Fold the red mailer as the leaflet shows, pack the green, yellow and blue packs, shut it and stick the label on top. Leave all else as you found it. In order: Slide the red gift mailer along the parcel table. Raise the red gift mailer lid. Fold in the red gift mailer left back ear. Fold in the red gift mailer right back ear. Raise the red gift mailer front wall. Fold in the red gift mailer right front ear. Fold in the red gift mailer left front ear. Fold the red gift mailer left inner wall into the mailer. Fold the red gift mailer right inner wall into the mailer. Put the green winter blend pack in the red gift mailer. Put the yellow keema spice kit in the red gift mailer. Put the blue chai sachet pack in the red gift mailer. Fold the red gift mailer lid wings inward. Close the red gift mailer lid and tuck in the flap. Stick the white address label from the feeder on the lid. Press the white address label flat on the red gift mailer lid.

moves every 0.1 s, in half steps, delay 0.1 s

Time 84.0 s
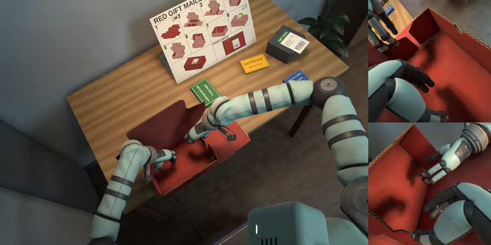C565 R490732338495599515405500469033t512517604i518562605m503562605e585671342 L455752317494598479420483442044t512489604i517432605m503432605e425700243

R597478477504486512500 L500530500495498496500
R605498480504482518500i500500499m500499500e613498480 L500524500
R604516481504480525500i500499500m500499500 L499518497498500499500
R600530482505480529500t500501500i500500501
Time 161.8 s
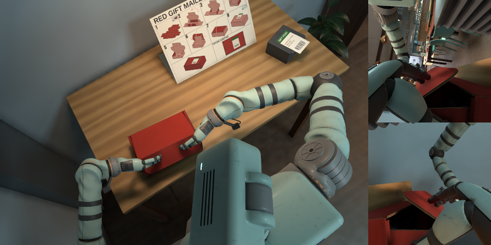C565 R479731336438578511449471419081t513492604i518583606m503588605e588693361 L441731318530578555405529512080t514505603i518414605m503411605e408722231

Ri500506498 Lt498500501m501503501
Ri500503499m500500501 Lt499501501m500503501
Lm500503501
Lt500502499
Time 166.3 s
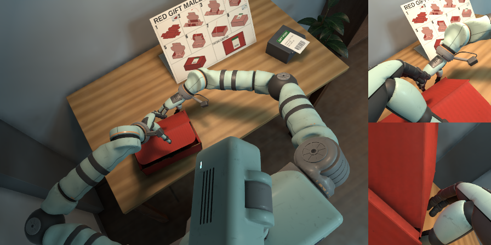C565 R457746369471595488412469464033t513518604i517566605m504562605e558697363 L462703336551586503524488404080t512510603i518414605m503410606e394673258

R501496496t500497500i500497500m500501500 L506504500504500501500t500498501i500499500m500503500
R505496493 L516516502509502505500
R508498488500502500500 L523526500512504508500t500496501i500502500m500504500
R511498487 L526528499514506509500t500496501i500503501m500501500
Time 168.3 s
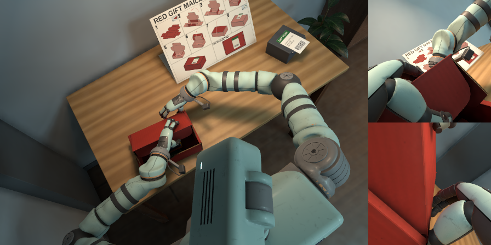C565 R459746367471595488411469466035t513516604i518563605m504563605e560696363 L468727340528577557502559420049t515491605i518429606m503429605e403713243

L505526485524504504500t497503500
L503512492512502502500
Lt498499500i500501500
L500500500t499492500i500504500m500502500
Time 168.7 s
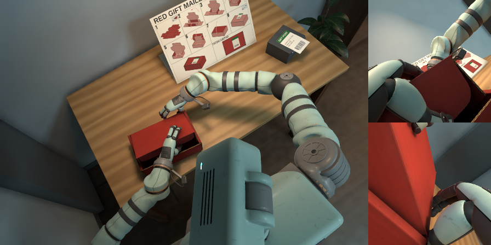C565 R459746367471595488411469466035t513516604i518563605m504563605e560696363 L469731338528568567500570429054t514494605i517427605m503428605e407720237

Lt500485499i500508500m500505500
Rt500499501 L502496494489500502500t500493500i500504500m500502500
L504496482465498504500t500503500i500499500m500499500e461438544
L504498472451494508500i500499500m500500499e459422558
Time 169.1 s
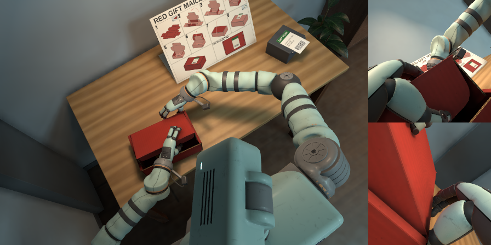C565 R459746367471595488411469466036t513515605i518563605m504563605e560696363 L469731337527573562499565424049t515489605i517427605m503428605e404714241

Rt500501499 L501500468449494512500t499504500m500501500
Rt500501499 L497502467452494517500
L495504466453494519500t499500500i500501500m500502500
L494506468452494521500t499507500i500494500m500494500
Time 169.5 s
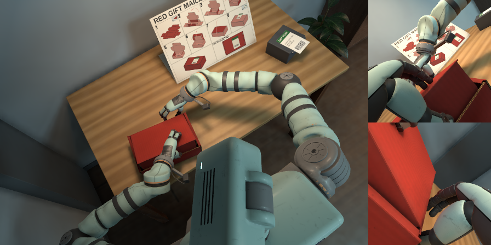C565 R459746367471595488411469466035t513516604i518564605m504563605e560696363 L468733329514595529499529404057t514495605i518426605m504425605e399702252

L494510470451496525500t499509500i500490500m500491500
R500486506 L495514477455498520500m500492500
R500468517 L498520489460498511500i500496500m500496500
R514444522 L501516496473500503500m499499500
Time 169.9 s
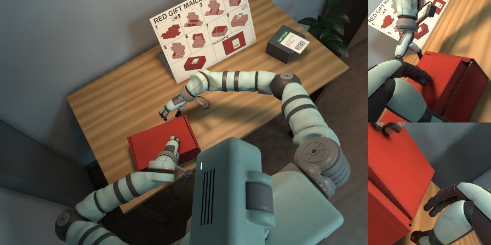C565 R459743369471595488411469466035t513516604i518564605m504563605e560695364 L466736323500600497499497400077t513504605i518415605m504413605e401693264

R535420521 L501506498487500500500i500502500m499501500
R562424517501506503500i500499500 L498490495i500501500
R588454520502516511500 L491468490498504499500t500494501i500504501m500504501
R604476524503522516500 L479458495500512500500t500483501i500510502m500507501
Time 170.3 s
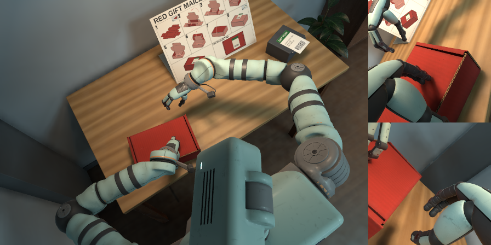C565 R471729374467594492411466471035t513516604i518563605m504563605e575687366 L465734323500600491497491400074t513503605i518417606m503414605e400690265

R610482524502522518500 L463470504501524498500t501470500i499519502m500511501
R610484524502524518500e616508458 L452484511501532498500t499503499i500500499m500504500
R608486523502524518500 L447490513503534499500t499511499m500502500
R607486523502524518500 L449490514503534499500t499511499i501493498m500503500
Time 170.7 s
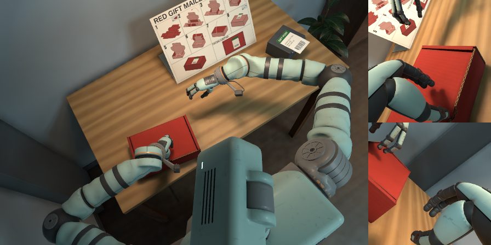C565 R495726380454589501412454486035t513516604i518563605m504563605e602687357 L456730325499600492476492403058t513493606i517424606m504422606e395685256

R608486525502524518500 L449490514503534499500t500503499i500500499
R609490528502524518500 L449490514503534499500i500503500m500505500
R606496529502524520500 L449492512504534499500t500499500i500504500
R605502533503526520500t500502500i500498500 L449492512504534499500t500498500i500504500m500505500
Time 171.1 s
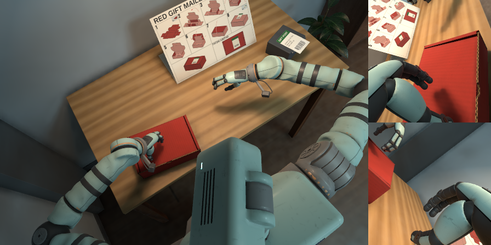C565 R515723385445583510417444499035t513516604i518563605m504563605e620688342 L446728328499600494455494411058t513496605i518424606m504426606e392683250

R603508538504526518500t500506499i500496499m500498499e546552425 L449492514503534499500i500504500
R602514542504526518500t500501500i500499500m500499500 L449490514503534499500i500504500m500505500
R602520547503528520500i500501500 L449490514502534501500t500498500i500504500
R602524549503528520500 L449492514502534501500t500493500i500504500m500504500
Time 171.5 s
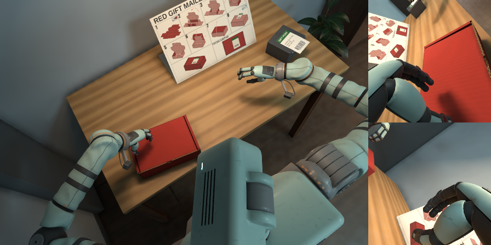C565 R537725394436573524427433512030t513518604i518561605m504562605e628700326 L434727331499600497433497425051t513494605i518430606m504432606e392683249

R600526548502526518500 L449492514503534499500t500492500i500504500
R599526545502526518500 L449490514504534499500t500492500i500505500m500505500
R599526545504528518500 L449490512504534501500t500497500i500505500
R598526547504528518500 L463492508502526501500t500499499i500501499m500501499
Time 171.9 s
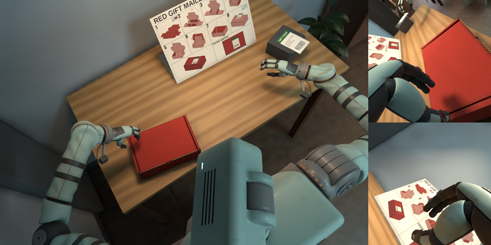C565 R561731407432562540443422524032t513517604i518562605m504562605e627710318 L422725336499600499415499448037t513486605i518436606m504437606e394684254

R596526547502528518500 L482496502500512500500t500492498i500506499m500503499
R593524543502526518500 Lt500498500i500501500m499500500
R585522541503524516500 Lt500496500i500503500m500502500
R562516528502518511500 Lt500502500i500499500m500499500
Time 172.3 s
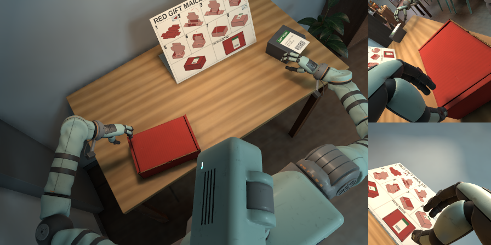C565 R581736417433552553459415531032t513517604i518562605m504562605e622716318 L420725336499600499412499453031t513482604i518439605m503438605e395684255

R528508510 Li500499500
R506502500499504502500 Lt500502500
R501498498
R501498498500502500500
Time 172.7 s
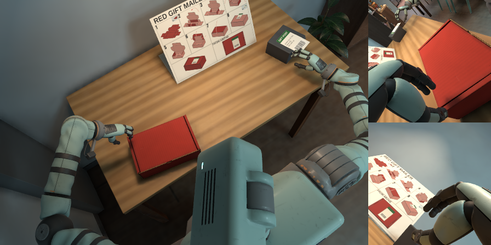C565 R585737419434550556462413533032t513517604i518562605m504562605e621717319 L419725336499600499412499452033t513483604i518438605m503438605e394684255

hold
hold
L499496497
hold
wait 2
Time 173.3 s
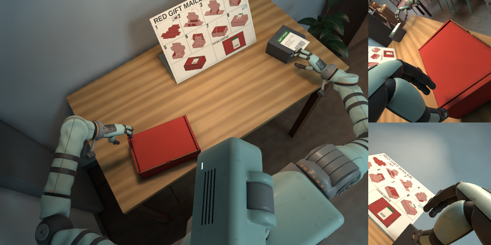C565 R585737419434550556462414533032t513517604i518562605m504562605e621717319 L419725336499600499412499452033t513484604i518438605m503438605e394684255

B500496500
B498483500
R503498499 B496468500
B495458500
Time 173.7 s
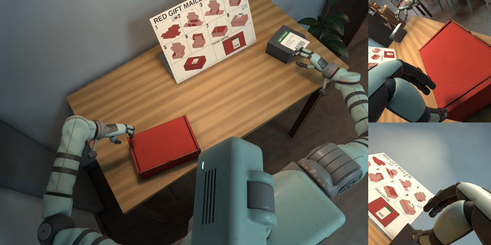C565 R590736421435551557462414533032t513517604i518562605m504562605e628717322 L424725338500600500412500452033t513484604i518438605m503438605e401684258

B495456500
B496463500
B498478500
hold
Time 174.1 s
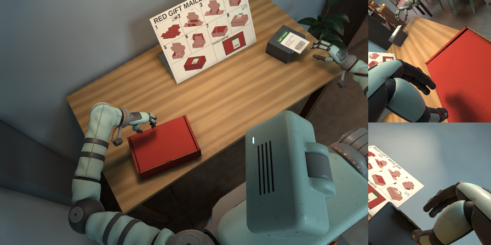C565 R608738430434550556463413534032t513517604i518562605m504562605e642717329 L442724347498600499412498453033t513484604i518438605m503438605e415684265

hold
hold
hold
hold
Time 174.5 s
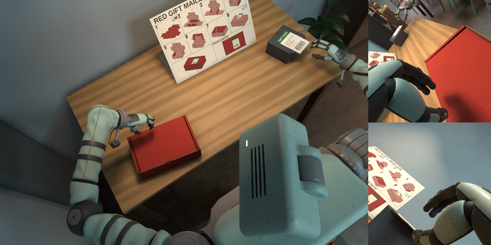C565 R604736428435550556462414533032t513517604i518562605m504562605e641717329 L439725345500600499412499452033t513484604i518438605m503438605e415684265

hold
hold
hold
hold
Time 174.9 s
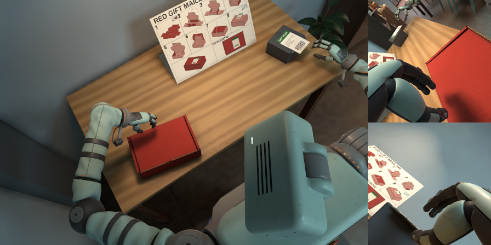C565 R606737429434550556462414533032t513517604i518562605m504562605e642717329 L440725346499600499412499452033t513484604i518438605m503438605e415684265

hold
R486510514t500502500i500499500
R471520528t500506499i500496499m500498499
R467514529t500500501i500499500m500499500
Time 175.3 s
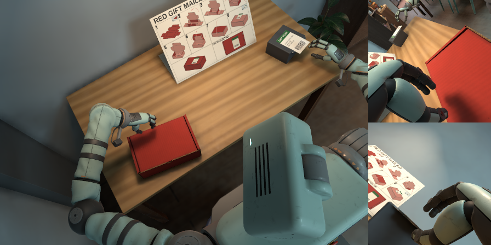C565 R602740432434550556463413533029t513519604i518560605m504562605e638718332 L440725346499600499412499452033t513484604i518438605m503438605e415684265

R471504522t500505500i500497500m500498500
R478498514t500500501i500500501m500499501
R484496509t500505500i500496500m500496500
R489496507t500503500i500496500m500496500
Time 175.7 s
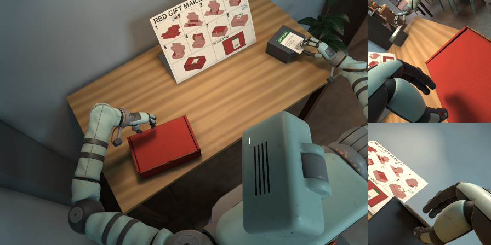C565 R597741437434550556462413533023t513523605i518557605m504559605e634719337 L440725346499600499412499452033t513484604i518438605m503438605e415684265

R489496507i500496500m500495500
R492496504t500503499i500499500m500499500
Rt501510497i500495498m500498499
Rt500502500i500499500m500499500
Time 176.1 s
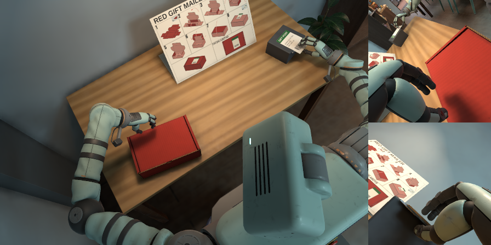C565 R596741438434550556462414533012t513529603i518553604m504555605e633719338 L440725346499600499412499452033t513484604i518438605m503438605e415684265

Rt500505499i500496499m500498499
Rt499497501i500499501m500497500
Rt500502500i500499500m500499500
Rt500497501i500501501m500500501
Rt500501500i500499500
Rt500507498i500495498m500498499
Rt500500501i500498500m500496500
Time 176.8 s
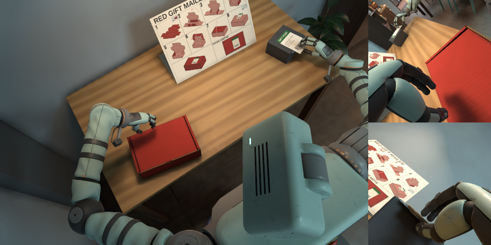C565 R596741438434550556462414533009t513530603i518550605m504553605e633719338 L440725346499600499412499452033t513484604i518438605m503438605e415684265

Rt500504499i500498499m500498499
Rt500497501i500502501m500500501
Rt500502499i500499500m499500500
Rt501507498i500496499m500498499
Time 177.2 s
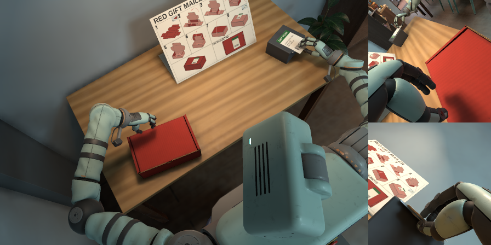C565 R596741438434550556462414533006t513531604i518549605m504551605e633719338 L440725346499600499412499452033t513484604i518438605m503438605e415684265

Rt500499501i500498501m500496500
Rt500502500i500499500m500499500
Rt501509496i499494497m500498499
Rt502516493i499490495m500496498
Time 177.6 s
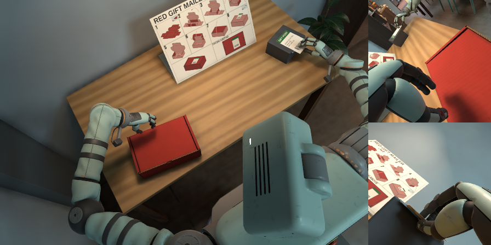C565 R596741438434550556462413533002t513533604i518548605m503549605e633719338 L440725346499600499412499452033t513484604i518438605m503438605e415684265

hold
Rt501512495i500490496m500495498
hold
R501496498
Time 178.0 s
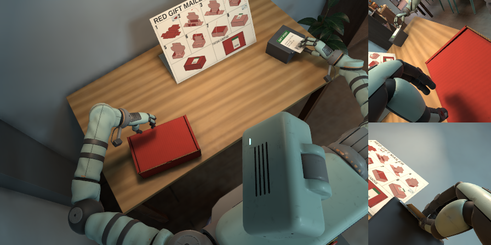C565 R596740438434550556462413533000t513537602i518547604m503548604e633719338 L440725346499600499412499452033t513484604i518438605m503438605e415684265

R501486496
R505470493i499490496m501495498
R510452489
R516438484i499490496m500495498
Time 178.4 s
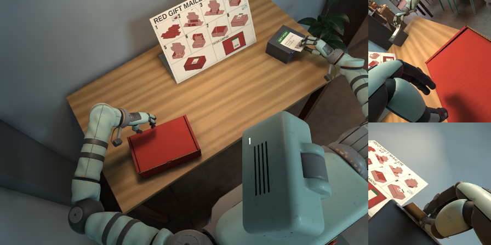C565 R597735437435550556462414533000t513538602i518546604m504547604e637717336 L440725346499600499412499452033t513484604i518438605m503438605e415684265

R514434484
R512438485
R508460490t501511495
hold
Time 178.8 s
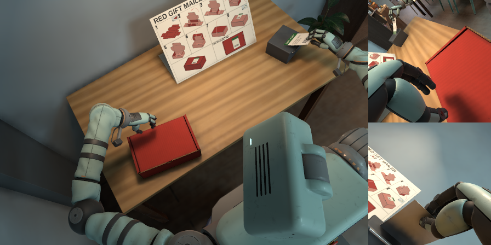C565 R600724434435551556462414533000t513538602i518546604m503547604e643712332 L440725346499600499412499452033t513484604i518438605m503438605e415684265

hold
hold
R499496497
Re506484508
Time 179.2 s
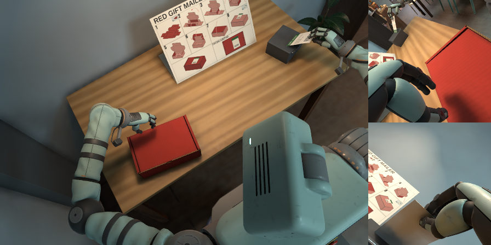C565 R600724435434550556462414533000t513538602i518546604m503547604e643712332 L440725346499600499412499452033t513484604i518438605m503438605e415684265

Re517464512
Re520456516
Re517454517
Re514450520
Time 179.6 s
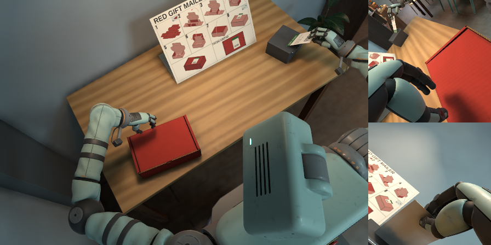C565 R599724435434550556462413533000t513538602i518546604m503547604e647703335 L440725346499600499412499452033t513484604i518438605m503438605e415684265

Re510452520
Re505454523
Re502452524
Re499452527
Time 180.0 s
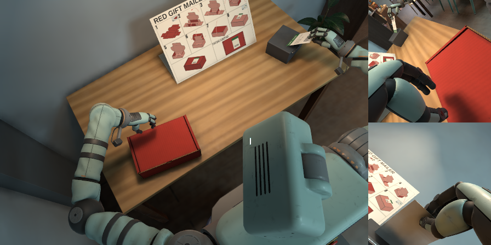C565 R599724435434550556462413533000t513538602i518546604m503547604e649692339 L440725346499600499412499452033t513484604i518438605m503438605e415684265

Re494454528
Re491452526
Rt501510496i499490496m501494498e487458530
Re486464529
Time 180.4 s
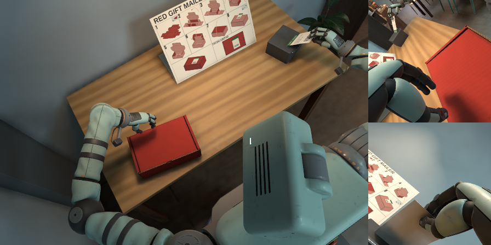C565 R599724435434550556462413533000t513538602i518546604m503547604e648682345 L440725346499600499412499452033t513484604i518438605m503438605e415684265

Re484468526
Rt501512495i499490495m500495497e482470526
R486488486501500498500e490468516
R459478465501504498500e502456501
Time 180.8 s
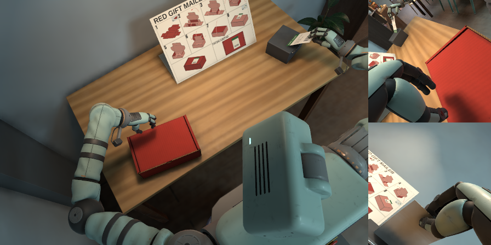C565 R599723435434550557462413533000t513537602i516545604m504546604e645674349 L440725346499600499412499452033t513484604i518438605m503438605e415684265

R438470446500506500500
R425466437500506500500 L498496495500502500500
R418472433500506500500
R414480432500508500500
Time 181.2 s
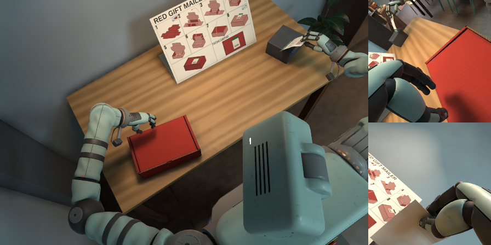C565 R583717422438550561464413535000t512537602i516545604m503545604e646663347 L439725346499600499412499453033t513484604i518438605m503438605e415684265

R411490433500508500500
R414496432500506500500 L499498497502502501500
R416496432500506500500
R414496432500508500500
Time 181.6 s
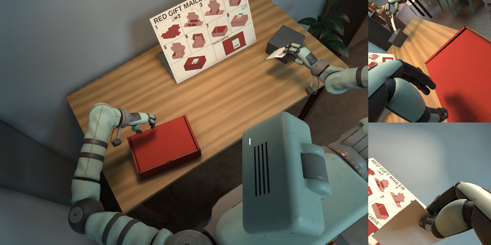C565 R566716409442550564466414537000t512537602i516545604m503545604e646665347 L439725346499600500411499454033t513484604i518438605m503438605e415684265

R414496432502508501500
R416498432502506501500e484584516 L499496497500502500500
R415498434500506500500e473596518
R413498433500508500500e460610518
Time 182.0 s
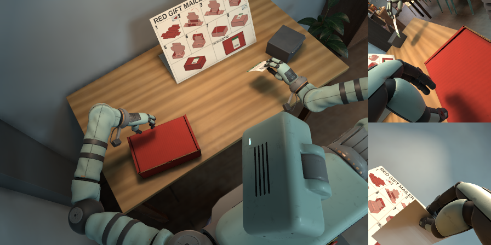C565 R547716395446550568469413539000t512537602i516545604m503545604e643684350 L439725346499600500411499455033t513484604i518438605m503438605e415684265

R414500432501508498500
R416498432501508498500 L499496497500502500500
R416498432501508498500 L499498496
R416498432502508501500
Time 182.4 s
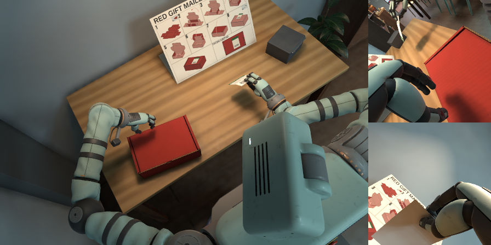C565 R528717381451551571472414542000t512537602i516545604m503545604e627711351 L439725346499600499410499456033t513484604i518438605m503438605e415684266

R414498432502508501500
R414498432500506500500 L501496498500502500500
R416498432500506500500 L499496497
R416500432500508500500
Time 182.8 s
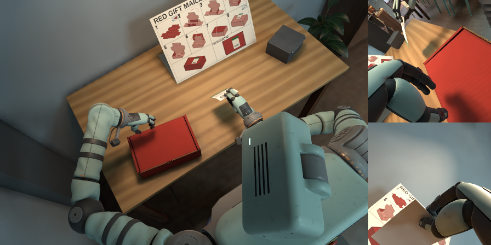C565 R509717367456550574474414543000t512537602i516545604m503545604e602734342 L439725346499600499410499456033t513484604i518438605m503438605e415684266

R416498432500508500500
R416498432500508500500 L501498498500502500500
R416498432500508500500e391514449
R418498433499506502500e395502455
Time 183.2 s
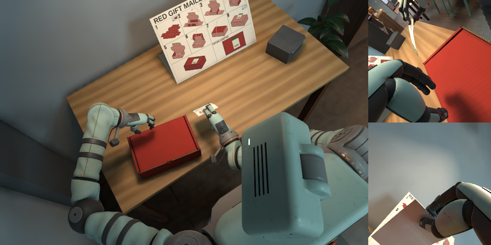C565 R488718350463550578478414545000t512537602i516545604m503545604e576742327 L438725345499600499410499457033t513484604i518438605m503438605e415684266

R418498433499506502500e402494448 L503496499
R418498433500508500500e399480462 L503496497500502500500
R417498435500508500500e396460482
R417500435500506500500t501511496i501489496m500494497e396448489
